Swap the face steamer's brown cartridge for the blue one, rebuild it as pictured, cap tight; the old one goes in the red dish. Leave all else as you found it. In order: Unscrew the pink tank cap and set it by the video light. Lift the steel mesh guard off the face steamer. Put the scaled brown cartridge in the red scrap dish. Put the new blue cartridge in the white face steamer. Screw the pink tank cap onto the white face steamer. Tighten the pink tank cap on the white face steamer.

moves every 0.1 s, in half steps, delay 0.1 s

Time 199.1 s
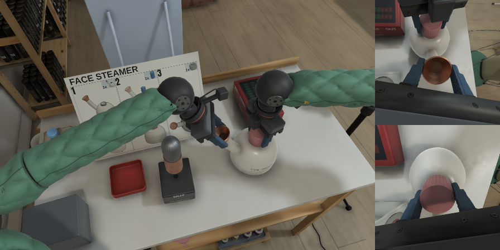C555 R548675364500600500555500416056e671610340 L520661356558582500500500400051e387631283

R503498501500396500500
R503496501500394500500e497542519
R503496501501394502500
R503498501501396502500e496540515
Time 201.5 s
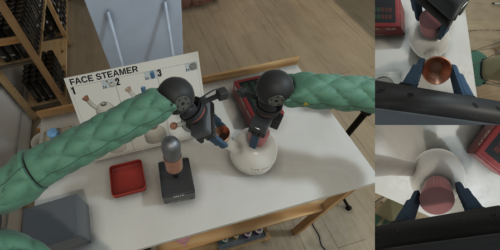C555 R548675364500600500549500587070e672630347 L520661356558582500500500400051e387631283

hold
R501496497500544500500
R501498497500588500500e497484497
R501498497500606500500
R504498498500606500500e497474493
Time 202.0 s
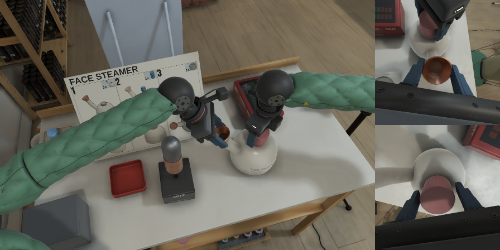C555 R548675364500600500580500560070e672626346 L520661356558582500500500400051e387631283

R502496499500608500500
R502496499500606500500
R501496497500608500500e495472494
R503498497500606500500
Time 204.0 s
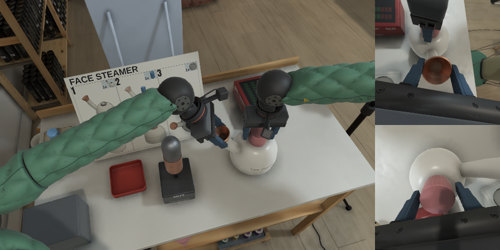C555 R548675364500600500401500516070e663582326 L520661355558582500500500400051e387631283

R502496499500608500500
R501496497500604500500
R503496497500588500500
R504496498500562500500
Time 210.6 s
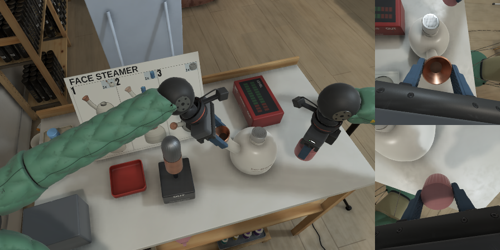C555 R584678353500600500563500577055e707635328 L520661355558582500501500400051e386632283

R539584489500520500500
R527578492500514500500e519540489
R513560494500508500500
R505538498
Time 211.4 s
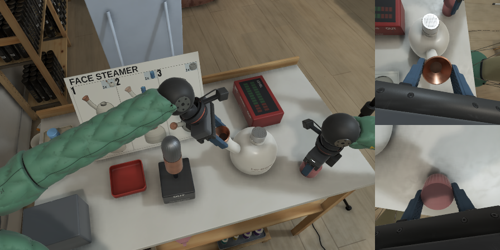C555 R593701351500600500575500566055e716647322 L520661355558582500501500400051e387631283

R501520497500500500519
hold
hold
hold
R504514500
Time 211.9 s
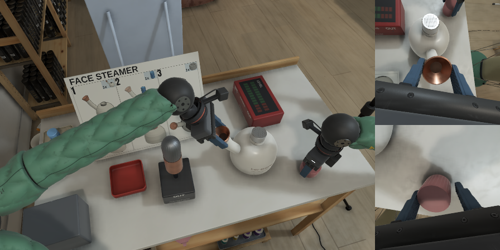C555 R593702351499600499575501566075e716648322 L520661355558582500501500400051e387631283

hold
R501486497
R501470497
R503454497
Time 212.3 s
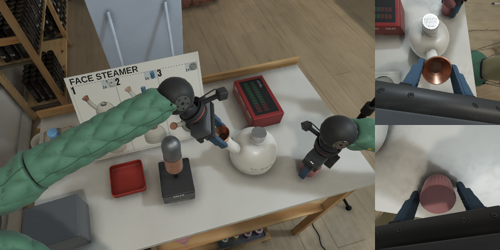C555 R593703351500600500575501566074e716648322 L520661355558582500500500400051e386632283

R502442499e494474501
R496430500500500500490e491468504
R486420502e477462513
R470412507
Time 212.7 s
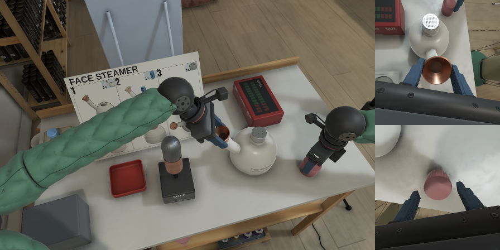C555 R593692351500600500575500566074e716643322 L520661355558582500501500400051e386632283

R453414512
R439422516
R433430517e429458543
R429434517e425458543
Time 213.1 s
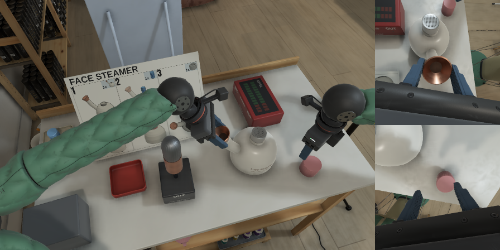C555 R584675354500600500575500566064e706633328 L520661355558582500501500400051e386632283

R425436519e420462542
R420446521e417470544
R416456523e410474543
R413478522e410484543
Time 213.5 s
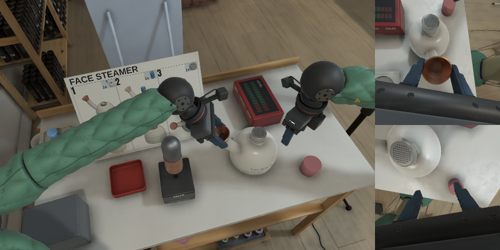C555 R567662358500600500575500566064e690624336 L520661355558582500500500400051e387632283

R418504522e418502541
R433520517e432510535
R463526510
R486518502
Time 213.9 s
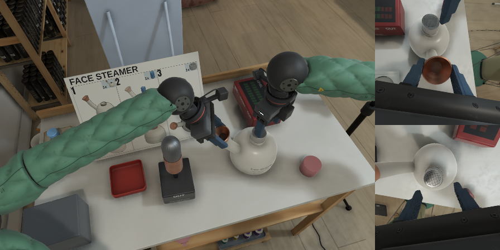C555 R550662363500600499576500566064e674621344 L520661355558582500500500400051e387631283

hold
hold
hold
R502518499
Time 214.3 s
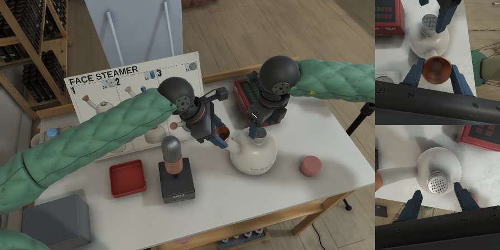C555 R548664364500600500575500566064e672622345 L520661355558582500500500400051e387631283

R503536501
R504540500
R502530499
R501520497
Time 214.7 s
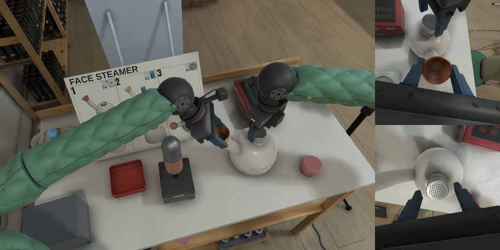C555 R548670364500600500575500566064e672626346 L520661355558582500501500400051e387631283

R502510499
hold
hold
R503498497500500500460 L504498498501500502525
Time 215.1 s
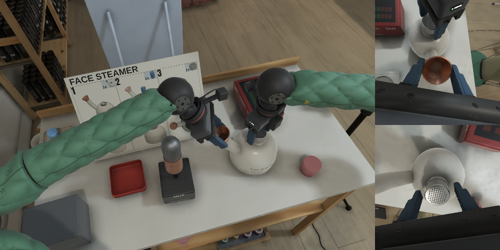C555 R548674364500600500575500566064e672628346 L520661355558582500501500400051e387631283

R503498497500500500460
R502498499500500500460
R502496499
R501496497500500500460
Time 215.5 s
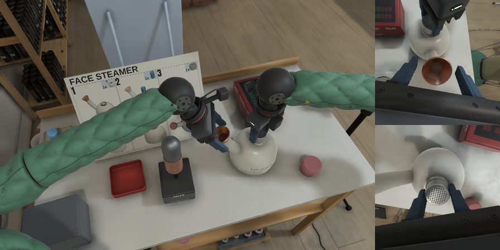C555 R548674364500600500575500566044e672628346 L521661355557582500501500400076e387631283

R501498497500500500490 L501496497
R501492497500500500490 L501496497
R504468498500500500490e495486498
R504440500 L501496497
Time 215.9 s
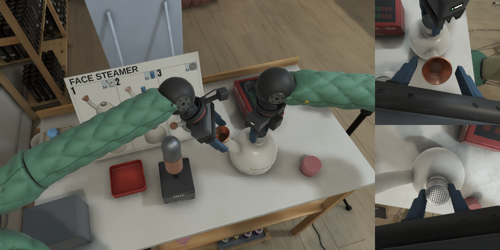C555 R548673364500600499575500566044e672628346 L520661355557582500501500400076e387631283

R512424508 L494484496
R525424517 L486472498
R545432537 L476460500
R560442550e530492484 L473452499500500500480
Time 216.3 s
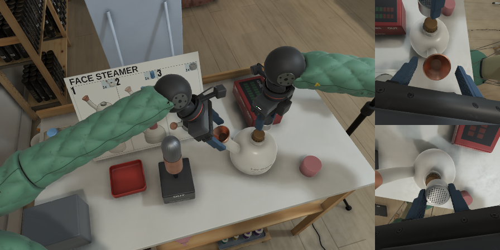C555 R553656369500600499575500566044e675621343 L517657355557582500501500400076e386631281

R568456559e535500484 L484442503500500509500
R572466562502500499500e533504485 L503438507500500520500
R575472565 L538446516501500526500
R577476564 L568464520501500530500
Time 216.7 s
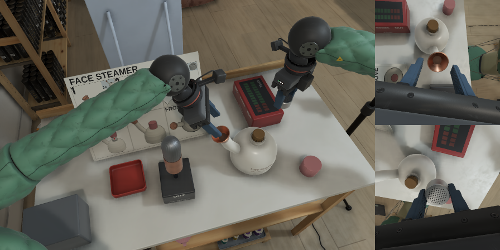C555 R565650380500600500575500566044e681620340 L516646357550587500501500400056e388626282

R573480566 L585490519499500531500e592426588
R573484564 L591512516500500533500e600428586
R557486549 L587534513501500532500e601442584
R542488534 L582548511501500532500e605454582
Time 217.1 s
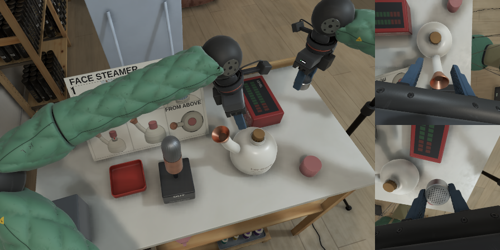C555 R581646394500600499575500566044e688622337 L533646361529596500501500400056e405610298

R523492516 L568564509501500532500e599466574
L555574506501500530500e595478569
R499496498 L534566502501500526500e572490553
L515548500501500517500e547500536
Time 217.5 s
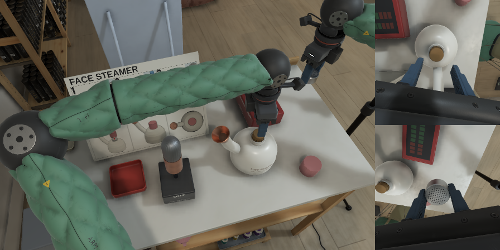C555 R585645398500600500575500566044e690622336 L547661363506600500500500400056e426601312

L502526499501500508500
hold
L498498496500500500500
hold
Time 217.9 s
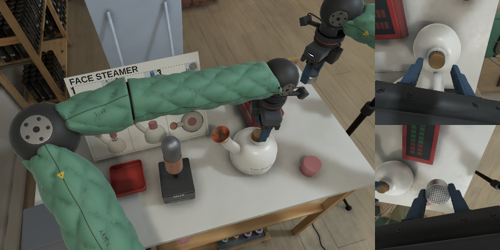C555 R585645398500600500575500566044e690622336 L548666364500600500500500400056e431600316

hold
hold
R497496497 L497498497
hold
R497496497
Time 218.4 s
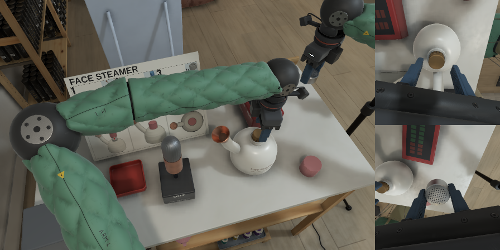C555 R585645398500600500575500566044e690622336 L548666364500600500500500400056e431600316

hold
L499496498
hold
L499506498
L498522501
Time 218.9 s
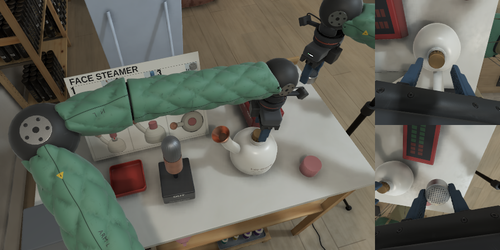C555 R584645398500600500575500566044e690622336 L548666364500600500500500400056e431600316

L499532503
L501530502
L501522497
L498512496
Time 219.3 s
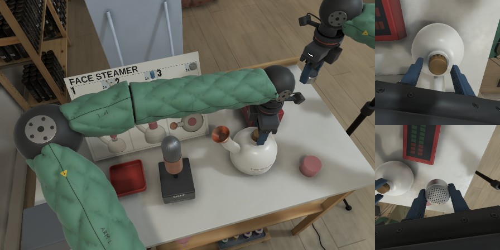C555 R584645398500600500575500566044e690622336 L548672364500600500500500400056e431603318

L499504498
hold
hold
R499498498 L499496498500500500460
L499496498500500500460
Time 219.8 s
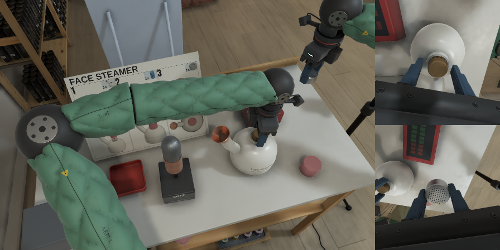C555 R584645398500600500575500566044e690622336 L548674364500600500500500400056e431603318

L499496498500500500460
L499498498500500500460
L499498498500500500465
hold
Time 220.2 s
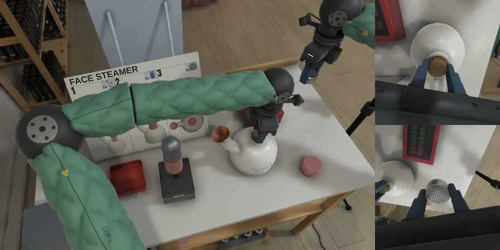C555 R584645398500600500575500566044e690622336 L548674364500600500500500400034e431603318

L498494496
L498480496
L499460498e507488497
L501440497
L500428496
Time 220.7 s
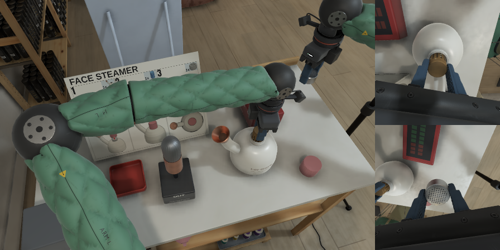C555 R584646398500600500575500566044e690622336 L548669364500600500500500400034e431602317

L492412497
L482404499
L462406498500498500500e483478472
L440412499e470482463
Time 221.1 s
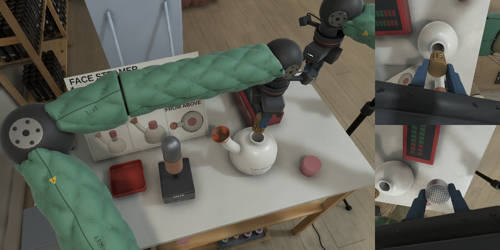C555 R584646398500600500575500566044e690622336 L545650364500600500501500400034e431596313

L420432497
L406450496
L397470496500498500500
L395486495e437530458
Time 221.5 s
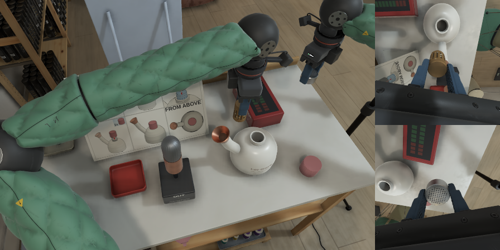C555 R584645398500600500575500566044e690622336 L528637364500600500501500400034e420595303

L394500493e438534455
L396506492501498502500e439540457
L397516490e440546459
L396522488e440548455
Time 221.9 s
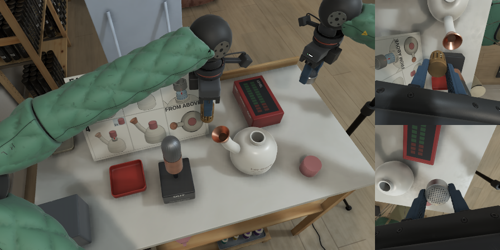C555 R584645398500600500575500566044e690622336 L505638363500600500503500400034e405601291

L399530484498498501500e442552454
L401534481e446554452
L406538477e449552451
L409544473501498502500
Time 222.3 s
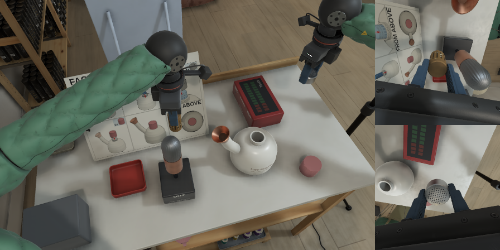C555 R584645398500600500575500566044e689622336 L483646360500600500504500400034e392612279

L414546469
L417550467
L420556464
L423560460500498500500
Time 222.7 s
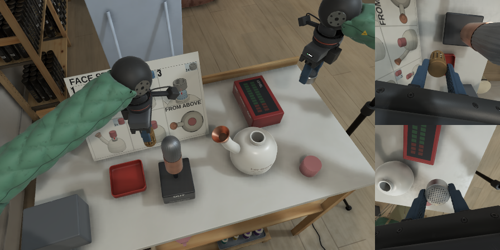C555 R584645398500600500575500566044e690622336 L464657354500600500505500400034e380625265

L427564456e466560434
L434568455e470556434
L443572456
L454576457500498500500
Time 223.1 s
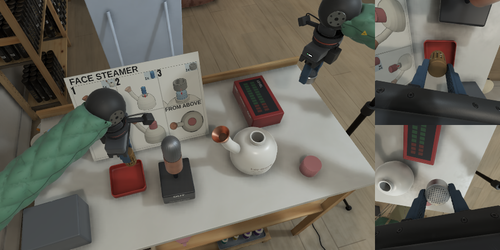C555 R584645398500600500575500566044e690622336 L447674344500600500505500400034e371642246

L471566469
L486548484
L498524495
hold
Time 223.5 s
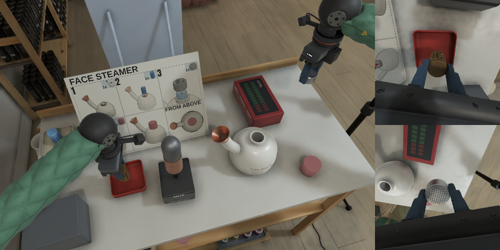C555 R584645398500600500575500566044e690622336 L443685340501600500506500400034e369649239

hold
hold
hold
hold
L504496498
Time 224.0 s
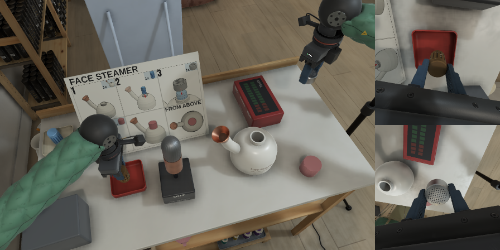C555 R584645398500600500575500566044e690622336 L443685340500600500506500400034e369649239

hold
L504494498
hold
hold
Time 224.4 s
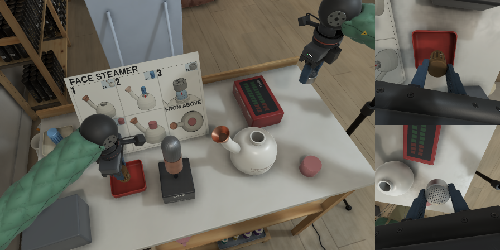C555 R584645398500600500575500566044e690622336 L443685340500600500506500400034e369649239

hold
L504502505
L506508513
L505518511
L503528503
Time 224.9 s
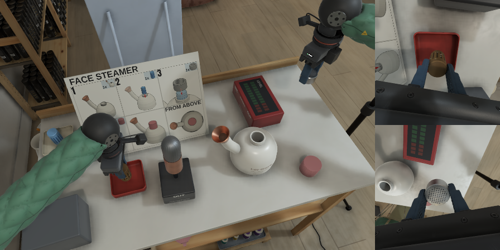C555 R584645398500600500575500566044e690622336 L444687342500600500506500400034e369649241

L501530497
L501526497
L502518499
L502508499501500502522
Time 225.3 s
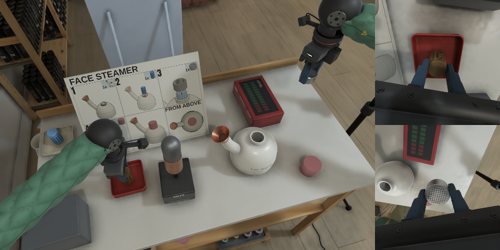C555 R584645398500600500575500566044e690622336 L443693342500600500506500400034e369650240

hold
L504500498500500500500
hold
L501492497
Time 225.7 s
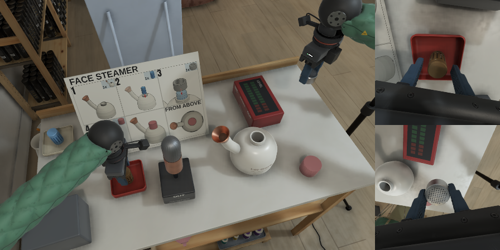C555 R584645398500600500575500566044e690622336 L444694342500600500506500400056e369651241

L501470497
L499448498e506476513
L493434503e506474513
L479430507
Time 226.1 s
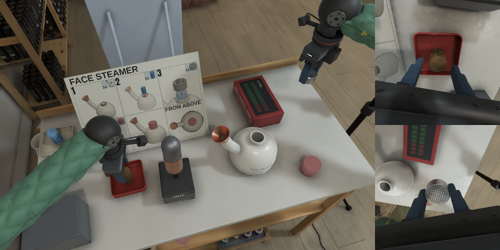C555 R584645398500600500575500566044e690622336 L443688342500600500506500400056e369649241

L452436515500502500500
L426442525500506500500
L409452532500512500500
L406464536500516500500
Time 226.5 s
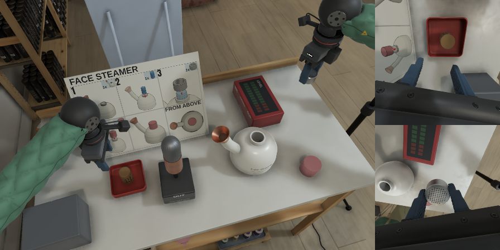C555 R584645398500600500575500566044e689623336 L429674347501600500502500400056e369648239

L404474541499520503500
L405482543501520502500e504490518
L404490545501520502500e505486520
L402498546501520502500e505486522
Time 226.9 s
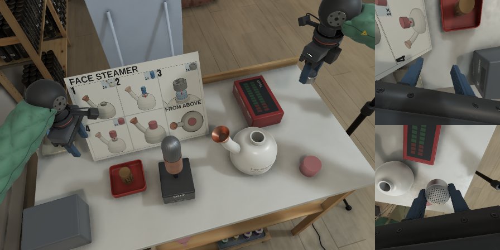C555 R584645398500600500575500566044e690622336 L408670357501600500488500401056e369647240

L406504549501522502500
L407508553501522502500
L409516556501522502500
L415526556501520502500
